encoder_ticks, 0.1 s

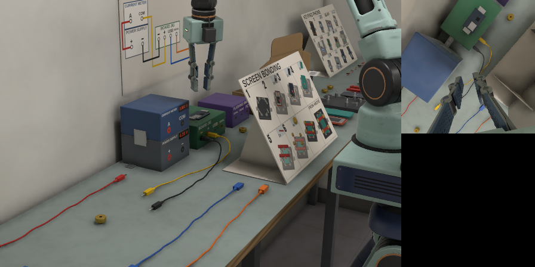R joints 32 29 37 92 -22 62 47, 556 -62 228, 7 -5 -100, -60 -80 0, 25. Torso joints 394. Base. Camera -245 1341 659, 47 -82 -34, -87 -50 0
2417,2373,2467,3092,1799,2759,2581,25,394,0,0,2048

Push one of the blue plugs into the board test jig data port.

2396,2332,2458,3141,1820,2746,2669,28,394,0,0,2048
